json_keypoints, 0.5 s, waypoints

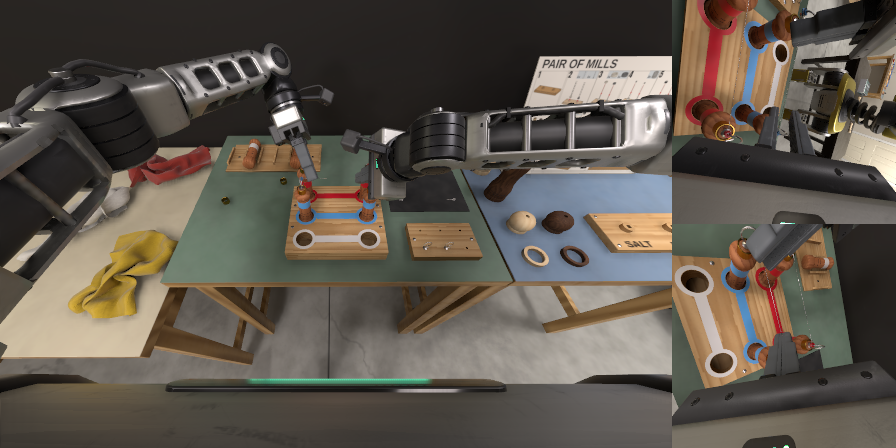R 465 -54 157, 54 34 -77, 82 -2 57, 0. L 467 52 164, -61 -34 -71, -76 -1 65, 16. Base. Head 0 55. Camera 112 0 489, 57 0 -82, 0 -100 0
{"right": {"points": [399.9, -94.5, 250.0, 456.3, -54.2, 151.6, 472.8, -54.5, 162.9]}, "left": {"points": [540.3, 92.5, 249.4, 453.2, 51.5, 175.6, 480.5, 51.7, 152.0]}, "base": [0.0, 0.0, 0.000], "head": [0.000, 0.959]}

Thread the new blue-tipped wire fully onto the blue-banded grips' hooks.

{"right": {"points": [425.8, -94.8, 260.6, 455.9, -54.5, 151.2, 474.7, -54.8, 158.1]}, "left": {"points": [508.1, 103.4, 285.8, 454.7, 49.4, 190.5, 482.3, 73.8, 170.4]}, "base": [0.2, 0.0, 0.000]}
